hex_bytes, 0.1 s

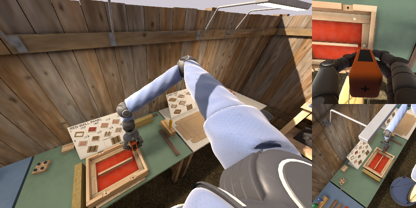R -169 736 439, 0 100 0, 88 0 48, 36, tips 0 -28 176, 15 30 177, -15 30 177. Base. Camera 927, 0 60 80, 100 0 0

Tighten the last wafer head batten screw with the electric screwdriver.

805805815800800800DD3800800800800800800800800800800800800
